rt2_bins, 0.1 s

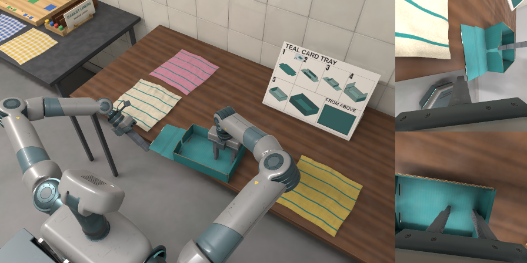R 638 -39 15, 0 0 -100, 13 -99 0, 64. L 515 287 -11, 9 -70 -71, 10 -70 71, 0. Base. Camera -120 -497 1257, 51 39 -77, 58 -81 -4

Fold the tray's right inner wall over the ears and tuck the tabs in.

0 128 128 128 128 128 128 128 129 124 128 128 128 128 255 128 128 128
